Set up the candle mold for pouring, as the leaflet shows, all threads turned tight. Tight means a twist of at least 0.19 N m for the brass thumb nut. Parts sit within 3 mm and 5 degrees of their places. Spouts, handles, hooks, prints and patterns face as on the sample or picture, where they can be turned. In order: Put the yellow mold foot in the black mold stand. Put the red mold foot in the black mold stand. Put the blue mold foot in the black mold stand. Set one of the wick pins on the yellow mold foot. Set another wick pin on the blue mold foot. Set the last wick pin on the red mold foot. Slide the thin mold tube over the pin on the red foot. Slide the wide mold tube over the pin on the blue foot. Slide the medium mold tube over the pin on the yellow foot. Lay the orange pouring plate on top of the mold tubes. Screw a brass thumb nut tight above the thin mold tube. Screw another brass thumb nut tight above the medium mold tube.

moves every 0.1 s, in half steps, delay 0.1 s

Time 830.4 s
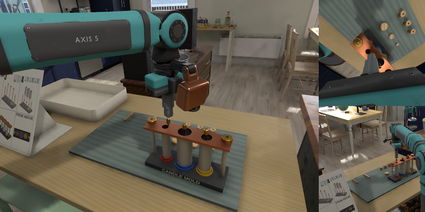C528 R502575374500600500583500556000

R496504499
hold
R497504498
R498504499
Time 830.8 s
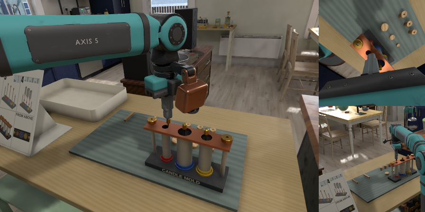C528 R501576374500600500583500556000

R496502499
R492500497
R488500497
R485500494
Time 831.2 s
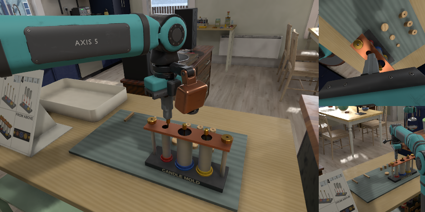C528 R501577374500600500583500556000

R485500494
R485502494
R485502494
R486502495
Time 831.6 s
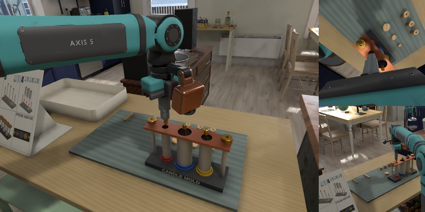C528 R499577373500600500583500556000

R489500498
hold
R497496498
R497490498
R498480499
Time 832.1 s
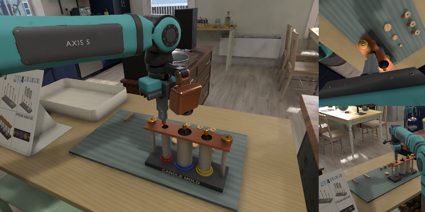C528 R498577373500600500583500556000

R497470498
R498474499
hold
R498492499
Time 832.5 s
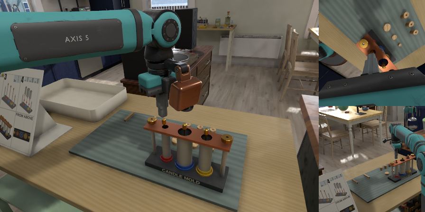C528 R498573373500600500583500556000

hold
hold
R497468498
R497440498500500500540
R499422494500500500540
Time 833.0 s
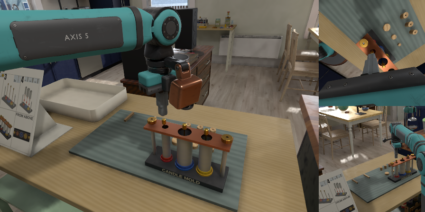C528 R498572373500600500583500556000

R502424489500500500540
R505444486500500500540
R505464486500500500525
R503482488
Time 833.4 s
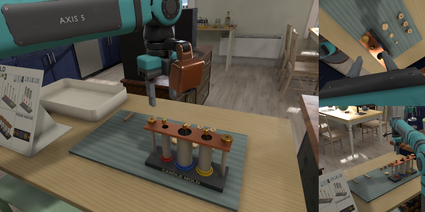C528 R498561372500600500583500556067

hold
hold
hold
hold
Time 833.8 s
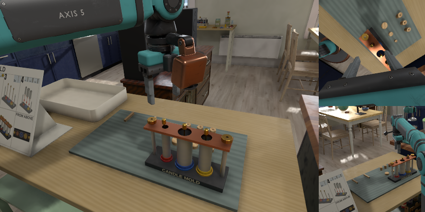C528 R499559370500600500583500556071

hold
hold
hold
hold
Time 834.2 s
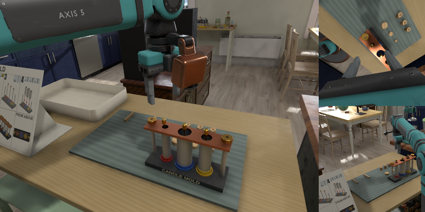C528 R499559370500600500583500556071

hold
hold
hold
hold
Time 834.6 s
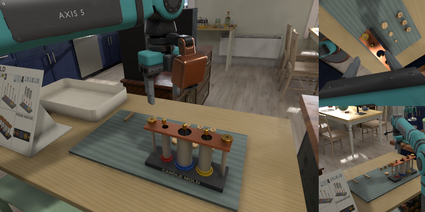C528 R499559370500600500583500556071

done
